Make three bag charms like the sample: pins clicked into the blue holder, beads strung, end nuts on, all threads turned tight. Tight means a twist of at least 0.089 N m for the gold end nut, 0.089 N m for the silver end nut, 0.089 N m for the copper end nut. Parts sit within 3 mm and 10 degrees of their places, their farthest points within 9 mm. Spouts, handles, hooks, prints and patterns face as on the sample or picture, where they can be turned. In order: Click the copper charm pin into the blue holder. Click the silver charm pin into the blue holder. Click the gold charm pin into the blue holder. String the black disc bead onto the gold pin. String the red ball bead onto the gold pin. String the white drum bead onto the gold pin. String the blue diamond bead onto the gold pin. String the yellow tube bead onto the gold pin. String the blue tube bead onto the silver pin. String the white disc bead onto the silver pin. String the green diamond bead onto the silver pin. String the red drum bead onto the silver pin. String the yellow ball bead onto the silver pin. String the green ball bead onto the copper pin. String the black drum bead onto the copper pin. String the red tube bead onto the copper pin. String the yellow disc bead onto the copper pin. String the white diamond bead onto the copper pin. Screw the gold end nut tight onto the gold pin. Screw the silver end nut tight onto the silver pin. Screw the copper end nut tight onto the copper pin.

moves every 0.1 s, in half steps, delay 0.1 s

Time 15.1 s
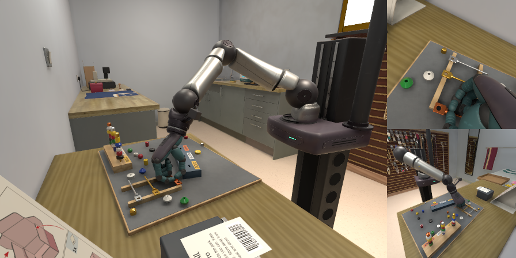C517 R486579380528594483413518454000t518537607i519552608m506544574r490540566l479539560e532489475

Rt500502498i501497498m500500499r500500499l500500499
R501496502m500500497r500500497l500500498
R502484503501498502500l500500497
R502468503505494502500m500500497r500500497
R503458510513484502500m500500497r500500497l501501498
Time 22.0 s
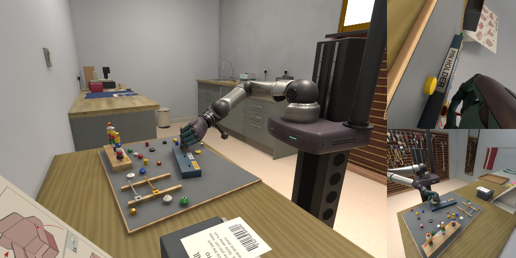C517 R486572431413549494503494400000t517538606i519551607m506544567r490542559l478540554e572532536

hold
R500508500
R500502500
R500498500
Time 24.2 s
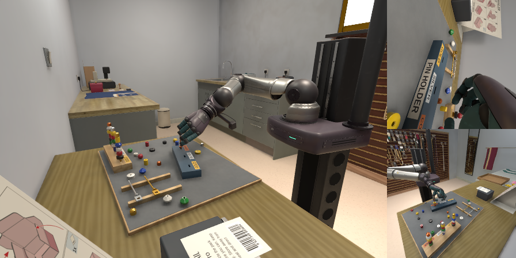C517 R488566420428569507483493402013t517527606i517567608m506543573r490540564l479539558e557524527

R468504435489528465500i500499500
R468506435489528465500
R468506435487528464500
R467506433485528465500
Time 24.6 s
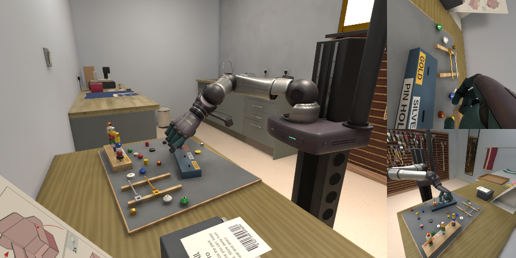C517 R483568409448584514465493407013t517527606i517567608m506543574r490540566l479539560e542522514

R467506433483528466500
R468506435483528466500e454516425
R468506435481528467500e459524431
R468506435480528468500e463524429
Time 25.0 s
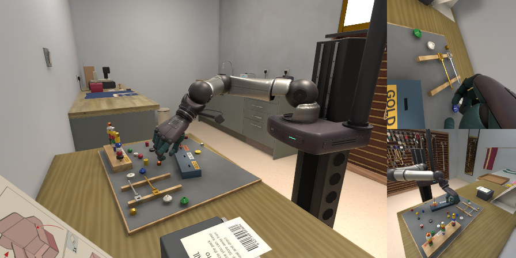C517 R477570398470594513448495415013t517527606i517566608m506543574r490540566l479539560e532523500

R467504436479528471500e468526435
R468508438479528471500
R468506438477526472500
R468506438475526473500
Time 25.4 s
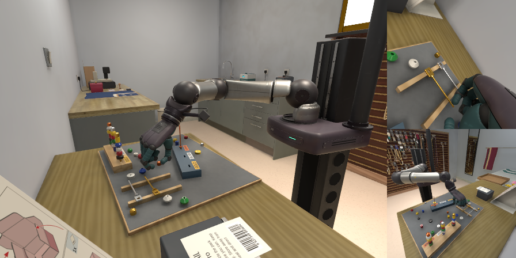C517 R472571386490599504433497426013t517527606i517566608m506543574r490540566l479539560e526527488

R468506438474526473500
R468506438472526474500
R469506437470526475500e488536445
R473510444471524477500e491540450
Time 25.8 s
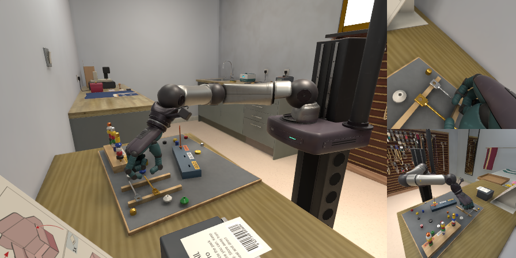C517 R467572374507599489422499438013t517527606i517566608m506543574r490540566l479539560e523531478

R476512454476522481500
R484510472484514488500
hold
hold
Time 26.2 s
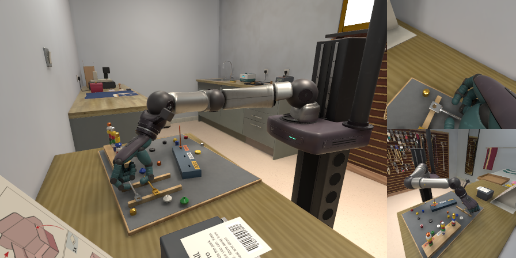C517 R463574365517595473414500448013t517527606i517566608m506543574r490540566l479539560e522536471

hold
R503498501
R503500501t501505500i501495500
R500510500500502500500
R499522498500504500500i501495500
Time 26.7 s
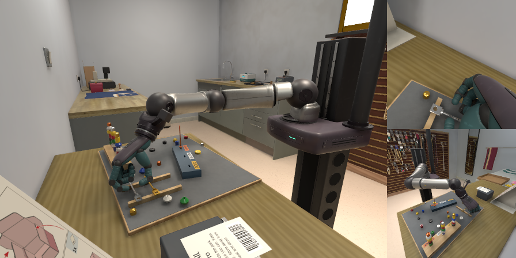C517 R462575364517595472414500449012t517528606i517566608m506543574r490540566l479539560e522537471

R499524498i500494500
R500518500t500501500i500495500
R501508502t500502500i501494500
Rt500503500i501494499
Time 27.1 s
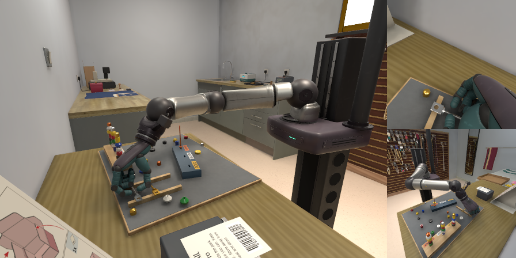C517 R462578364516595472413500451003t518532606i518558608m506543574r490540566l479539560e522538470

Rt500504500i501494499
hold
Rt500503500
Rt500503500i500499500
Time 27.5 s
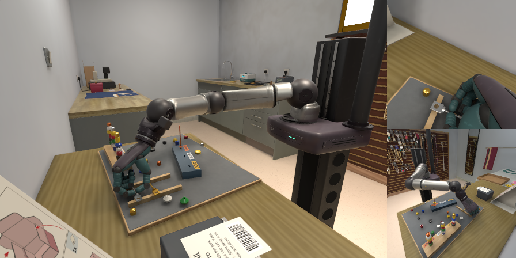C517 R462579364516595472413500451000t518536606i519552608m506543574r490540566l479539560e522538470

Rt499500500
Rt500500499i500498499m500500499l500500499
Rm500500497r500501498l500500498
Rt500502499i500497499r500500497l500500497
Rm500500497
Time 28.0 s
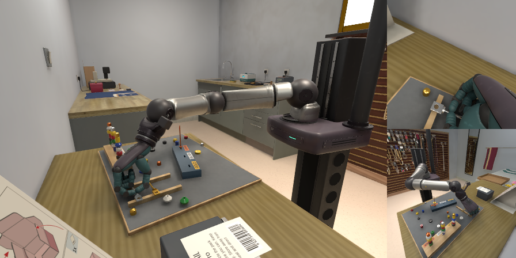C517 R462579364516595472413500451000t518536606i519551607m506543572r490540565l479539558e522538470

R503496501m500500497r500500497l500500498
R503482501501498502500l500501498
R504466503504494503500m500500498e497484495
R508456509512482505500r499501499e497474495
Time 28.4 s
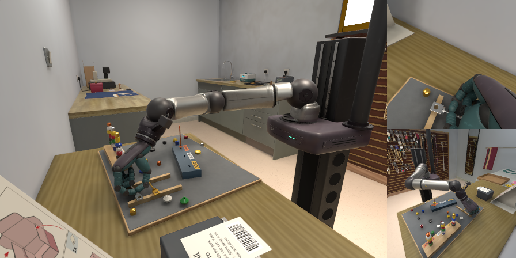C517 R462578364516595472413500450000t517537606i519551608m507543569r490540561l478540556e522538470

R513458520519472505500e496470493
R518466529525466509500e499470498
R522474536526464510500e500472504
R524482539526464510500e498476508
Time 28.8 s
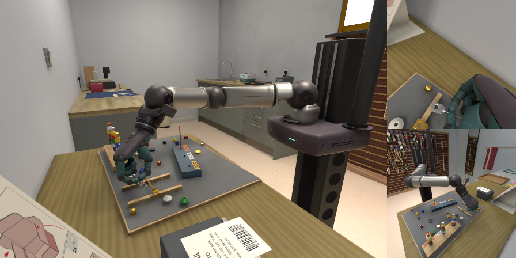C517 R464571368516598486422503437000t517537606i519551608m507543569r490541561l478540555e521533470

R525488541525464511500
R527490540524464514500
R526490543525464516500
R528490542523464517500
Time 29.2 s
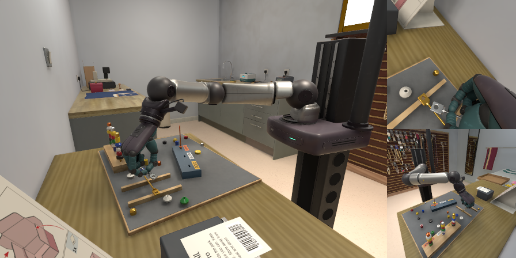C517 R468569375509600504437508423000t517537606i519551608m507543569r490541561l478540555e522529472

R528492542523464517500e506486522
R528490542521466518500
R528490542520466519500
R526488543518466520500i501497498
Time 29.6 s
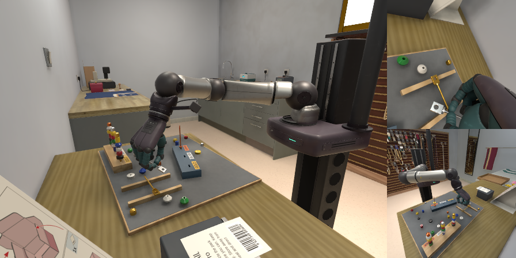C517 R472568383496598518454514412000t517537606i519551608m507543569r490541561l478540555e523526477

R528492542517466522500
R528494542517468522500e512490542
R528492542515468523500
R528492542514468524500
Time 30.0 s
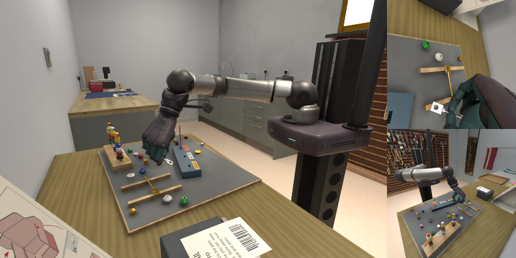C517 R476566390478594526470519406000t517537606i520551608m507543569r490541561l478540555e525522484

R528494542512468525500
R528492542509468525500
R528490542509470525500e528500558
R528492542507470526500e531504559
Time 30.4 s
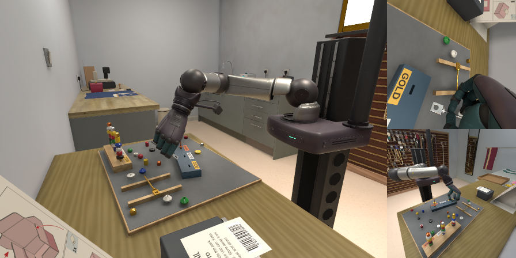C517 R480565398459587526486522403000t517537606i520551608m507543569r490541561l478540555e529520493

R528492542506470527500e534508561
R528492542504470528500e539510565
R529492543504470528500
R529494543501470527500
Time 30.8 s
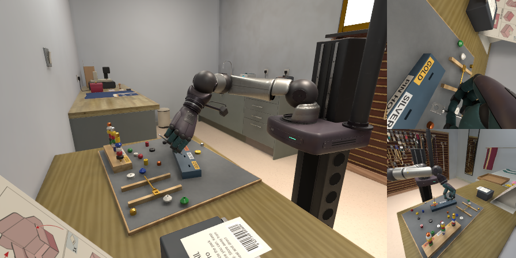C517 R484563405441578520500524403000t517537606i520551608m507543569r490541561l478540555e535521504

R528496542499472526500
R520508532498478522500
R514518522499484514500
R508518509
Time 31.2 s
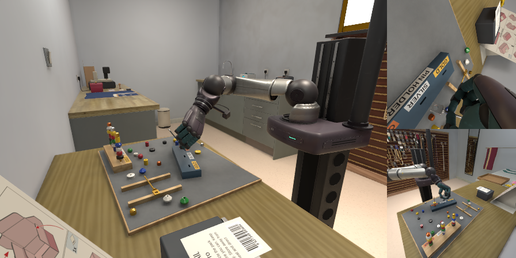C517 R488563411427568509511525404000t517537606i520551608m507543569r490541561l478540555e543524515

R505510504499496503500e508518509
R503502501
hold
hold
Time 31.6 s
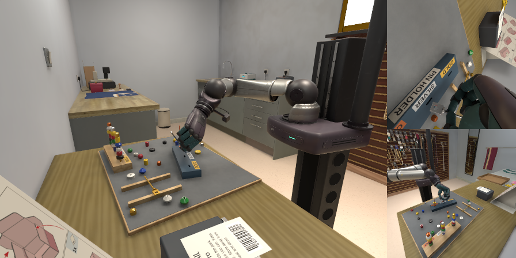C517 R488565412426567507514525404000t517537606i520551608m507543569r490541561l478540555e545527518

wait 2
R502506499490506499500
R500512500483510498500
R498516497483508503500
R499512494489502509500
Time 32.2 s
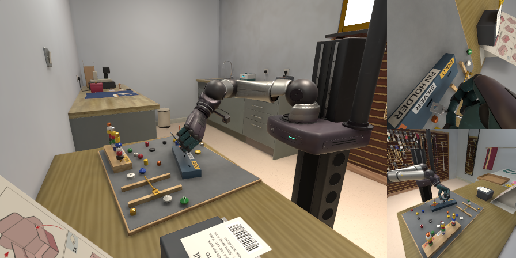C517 R488566411427568506511521403000t517537606i520551608m507543569r490541561l478540555e546530518

R500508491493498516500
R505506493492496523500
R508504498489494529500e530562520
R513504502483494530500
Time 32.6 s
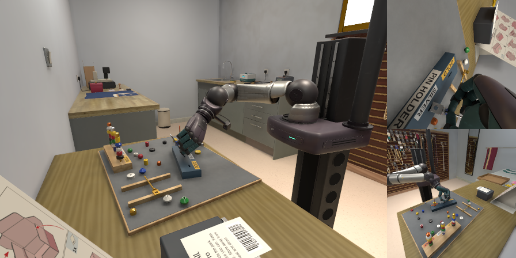C517 R487568410422562502510515402000t517537606i520551608m507543569r490541561l478540555e548536520

R513502507479492523500
R514502508475490512500
R512502509476488502500
R512502509477486497500
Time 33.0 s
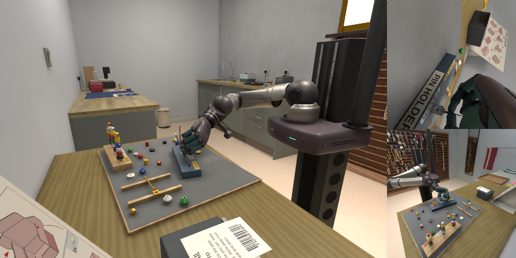C517 R489568410414550492512505401000t516536606i520551608m507543569r490541561l478540555e556547525

R510500510482488496500t502503499
R506500510486490496500m500500499r500501499l501500499
hold
R500500504t502503499m500501498
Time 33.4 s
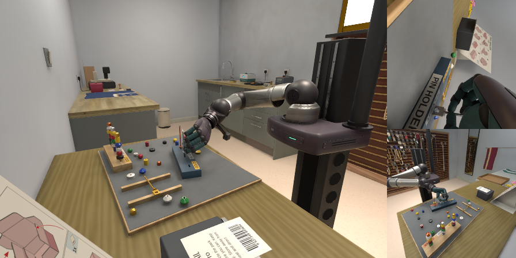C517 R490568412416550480520493402000t517537606i520551608m507543568r490541561l478540555e562546529

R501500502497500499500t501502499
Rm500501500
Rt501502499m500500501
hold
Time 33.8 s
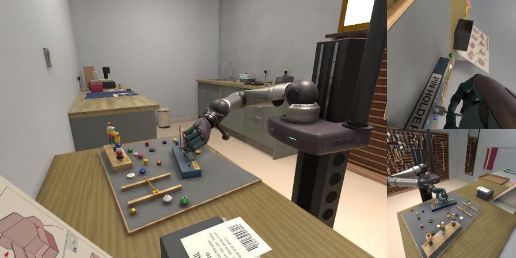C517 R490568412416550478520491403000t517537606i520551608m507544567r490542560l479540554e563545530

R503504501
R501508502
R501510502t501503499
R501512502m500500499
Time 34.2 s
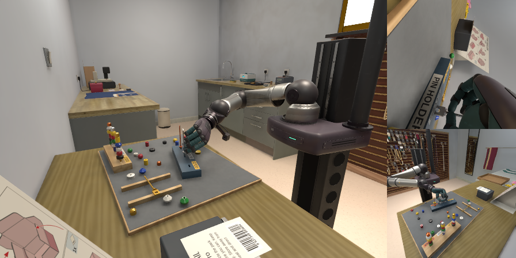C517 R490569412416550478520491403000t517537606i520551608m507544568r490542560l479540554e564546530

R503512501r500500499
R503514501t502503499l500500499
R500514500
R500516500
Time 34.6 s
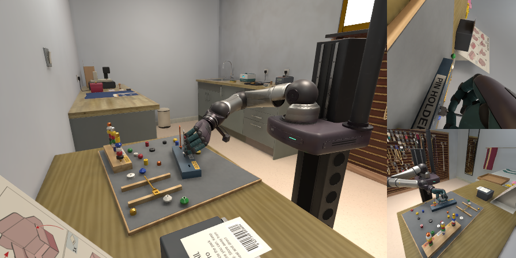C517 R491570412416549478521491403000t517537606i520551608m507544567r490542559l479540554e564547530

R500520500
R500522500
R498520501502500499500t500503499
hold
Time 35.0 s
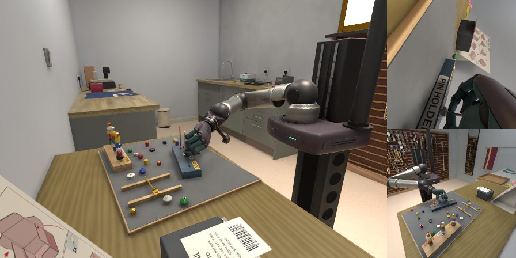C517 R491571412416549478521491403000t517537606i520551608m507544567r490542559l478540553e564548530

hold
hold
R499508498
R499502498
R499500498
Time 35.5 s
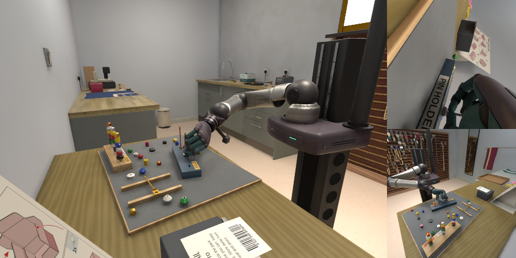C517 R491571412416549478521491403000t517537606i520551607m507544567r490542559l478540553e564547530

R499496498
hold
R500496500
Rt500502499
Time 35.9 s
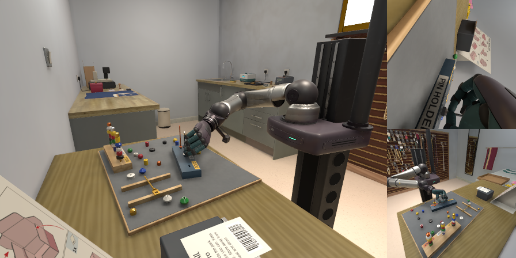C517 R491571412416550478521492402000t517537606i520551608m507544567r490542559l478540553e564547530

Rr500500501l501500501
hold
Ri500498499
Rt500501500i500499500r500500499l500500499
R505494502t500499500i500501500
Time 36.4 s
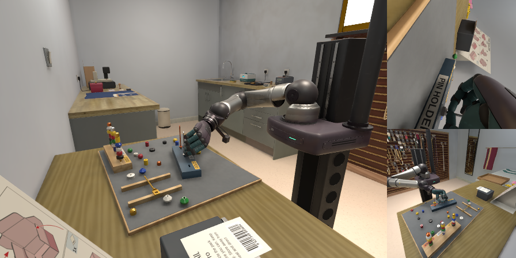C517 R490571412416550478521492403000t518537606i520551608m507544567r490541560l479540554e564547530

R519482505t500496500i500503500
R534468508501502497500t500494500i500506500
R542460506500512488500t499489501i498516500m500499503r500500502l500499502
R539458501502522476500t500493501i498513500m500499505r500498503l500499504
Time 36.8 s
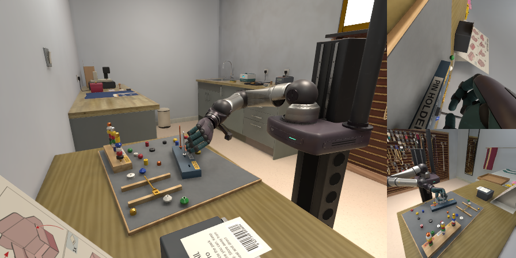C517 R494568413416550479520491402002t518533606i520555608m507544567r490541559l478540553e565546531

R528464484502528467500t500496500m500500506r500498504
R514470472501530465500r500498503l500500503
R497482458499532466500m500500503r500500502e412492437
R485490453499532466500r500500502l501500502e410490429
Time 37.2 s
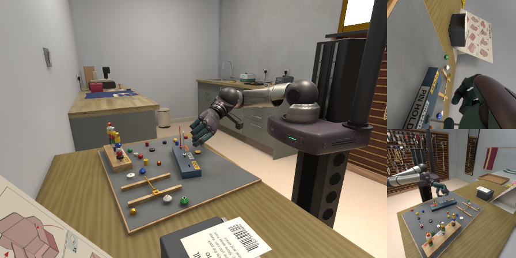C517 R498562411425566492502490401013t518527607i518567608m507544573r490539563l478539557e559545528

R478498453497532465500
R475504455497530465500r500500502
R473508456495530466500r500501501l500500501
R471508457493530467500r500501501
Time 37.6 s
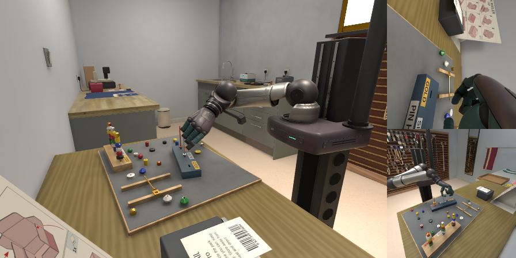C517 R495563403440580504481490402013t518527607i518567608m507543574r490539565l479539559e545543515

R469510458491530468500
R470510459490530466500e456502433
R470510459489530467500e461504439
R470512459489530467500e465506437
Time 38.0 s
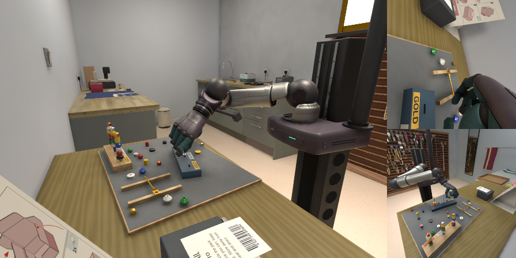C517 R490565396459591509461491408013t518527607i518567608m507543574r490540566l479539560e535541504

R470512459487530468500e470508443
R470510459485528469500e475510447
R469512460483528470500e480514452
R469510460482528471500e483516452
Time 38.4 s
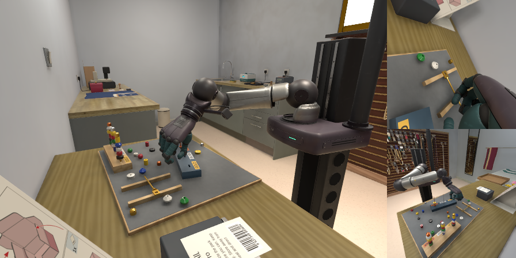C517 R485568389480598506444494417013t518527607i518567608m507543574r490540566l479539560e530543494

R469512460482528471500e484518451
R471512461480528472500e487520457
R471512461478528473500e490524457
R470510462476528474500
